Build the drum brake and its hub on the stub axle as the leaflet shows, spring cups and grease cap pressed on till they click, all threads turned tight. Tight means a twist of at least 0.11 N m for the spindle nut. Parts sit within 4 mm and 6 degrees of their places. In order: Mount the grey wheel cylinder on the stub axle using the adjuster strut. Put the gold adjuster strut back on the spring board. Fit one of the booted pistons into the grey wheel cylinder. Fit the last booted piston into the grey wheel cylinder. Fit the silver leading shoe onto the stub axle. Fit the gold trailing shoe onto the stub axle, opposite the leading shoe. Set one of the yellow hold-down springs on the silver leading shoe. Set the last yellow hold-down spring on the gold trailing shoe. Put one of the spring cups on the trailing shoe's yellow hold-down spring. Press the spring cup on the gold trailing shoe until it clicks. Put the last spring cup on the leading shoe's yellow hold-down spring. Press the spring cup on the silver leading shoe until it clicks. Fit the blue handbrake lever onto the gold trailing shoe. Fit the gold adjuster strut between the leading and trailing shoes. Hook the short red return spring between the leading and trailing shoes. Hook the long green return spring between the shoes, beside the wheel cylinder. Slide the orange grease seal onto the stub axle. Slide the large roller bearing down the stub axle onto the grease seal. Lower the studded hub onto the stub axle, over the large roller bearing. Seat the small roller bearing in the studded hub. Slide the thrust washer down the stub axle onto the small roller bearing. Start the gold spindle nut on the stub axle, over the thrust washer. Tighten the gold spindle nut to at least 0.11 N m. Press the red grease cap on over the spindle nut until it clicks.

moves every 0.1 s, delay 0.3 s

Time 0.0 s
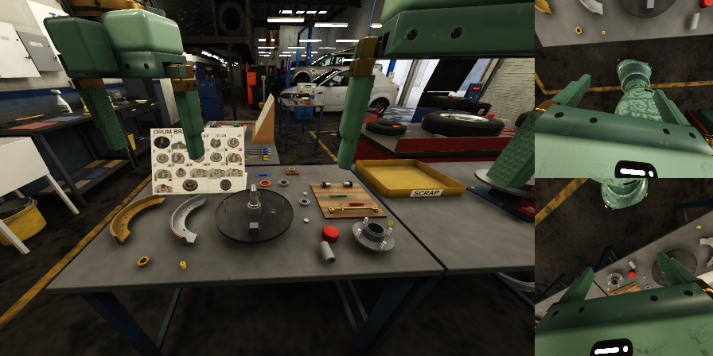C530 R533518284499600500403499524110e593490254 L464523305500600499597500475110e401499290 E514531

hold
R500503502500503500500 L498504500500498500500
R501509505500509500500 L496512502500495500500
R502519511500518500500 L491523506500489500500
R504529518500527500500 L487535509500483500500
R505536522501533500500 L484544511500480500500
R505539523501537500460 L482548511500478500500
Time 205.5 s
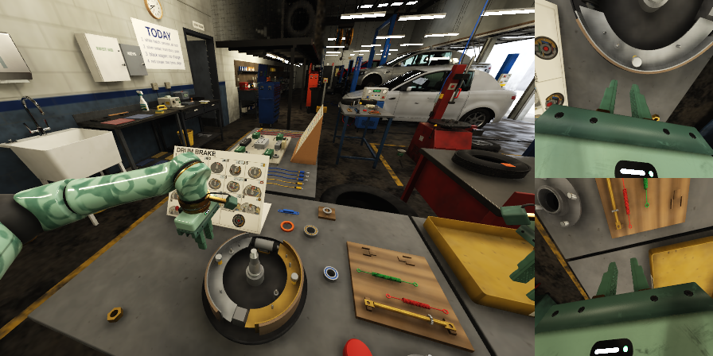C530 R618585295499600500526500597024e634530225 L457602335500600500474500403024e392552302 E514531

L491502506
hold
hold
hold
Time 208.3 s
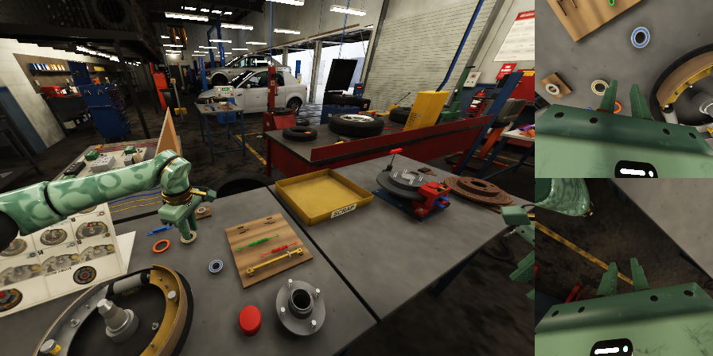C530 R618585295499600500526500597024e634530224 L443605344500600500474500403024e387551298 E514531

hold
L496501502500506500500
L491502506500514500500
L484504511500524500500
L477506515500533500500
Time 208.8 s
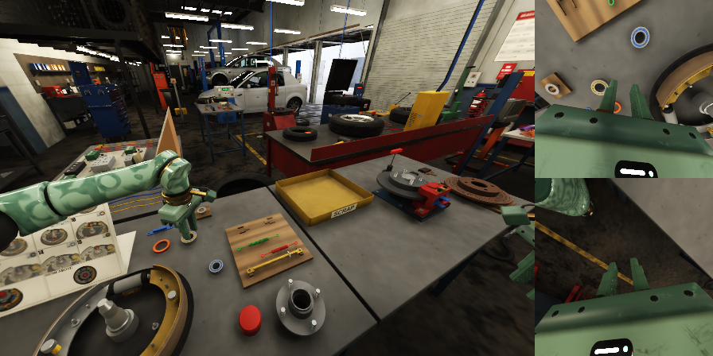C530 R618585295500600500526500597024e634530225 L443605344500600500474500403024e387552298 E514531

L474507517500538500500
L473507518501540500505
L473507519501542501500
L473507518500542501500
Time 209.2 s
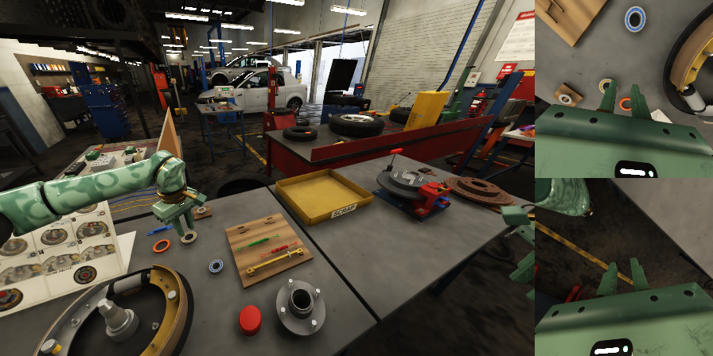C530 R618585295500600500526500597024e634530225 L436607349500600500442500418024e386551296 E514531

L473508519500541500500
L473508519501541500500
L473507519501542500500
L473507518501542501500
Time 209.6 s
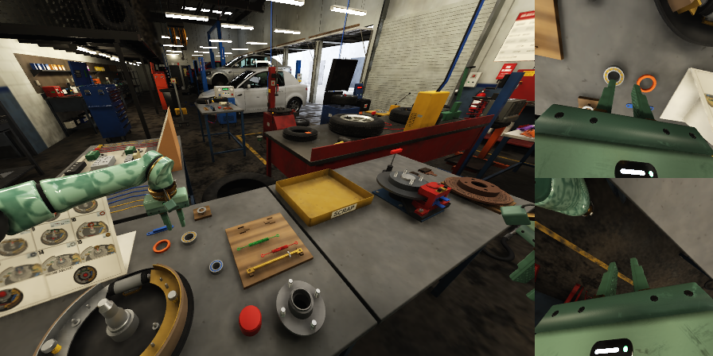C530 R618585295500600500526500597024e634530225 L424611357500600500405500468029e385550296 E514531

L472508518501542501500
L472508519500542500500
L474507518500540500500
L477506517501536501500
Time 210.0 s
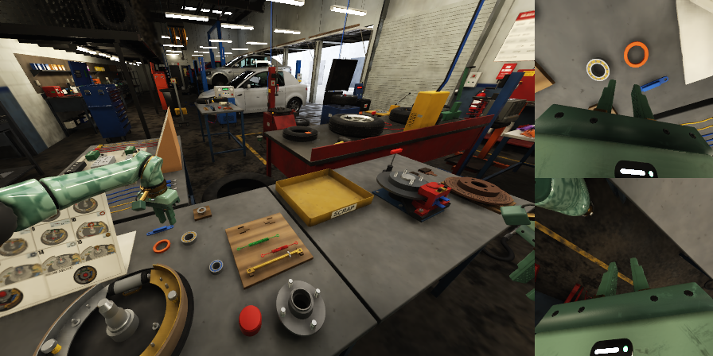C530 R618585295500600500526500597024e634530225 L412614366500600500405500530029e387550298 E514531

L482505512501527501500
L488503507501518500500
L495501504501509500500
L499500501
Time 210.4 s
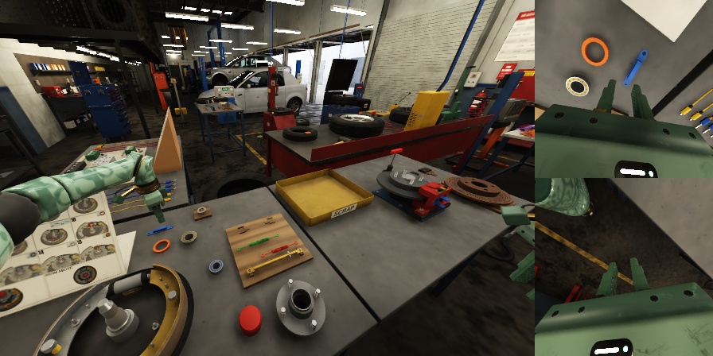C530 R618585294500600500526500597024e635530224 L401618374500600500438501578029e393551303 E514531

hold
hold
hold
hold
